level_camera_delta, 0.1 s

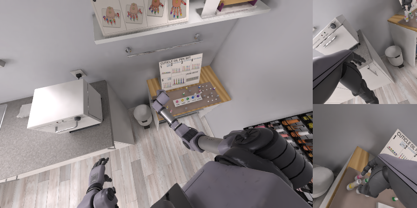R 24 842 425, 0 100 0, -10 0 99, 15, tips 15 26 124, 22 67 126, 5 43 74, -11 40 66, -27 37 59. L -290 731 -113, 0 100 0, 41 0 -91, 96, tips 15 12 123, 26 -105 124, 5 -106 125, -16 -106 122, -40 -102 103. Base. Camera 960, 0 92 40, 100 0 0

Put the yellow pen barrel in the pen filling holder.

R500503500500500500501t500500500i500500500m500500499r500500500l500500499 L500500500t500500500 B500500500
